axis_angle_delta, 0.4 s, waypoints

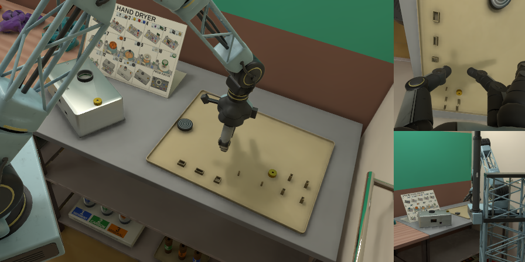R 714 84 959, -1 0 -100, 72 70 -1, 36, tips 0 -31 176, 30 125 157, 0 28 178, -30 124 157. Base. Camera 196 -561 1823, 37 59 -72, 89 -44 9

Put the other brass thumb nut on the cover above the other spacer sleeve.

position: 11.8 -11.2 -4.2; rotation: -0.01 -0.03 1.00 22.1; thumb: 0.0 0.0 0.0; index: 0.0 0.1 0.0; middle: 0.0 -0.1 0.0; ring: 0.0 0.0 0.0
base: 0.0 0.0 0.0
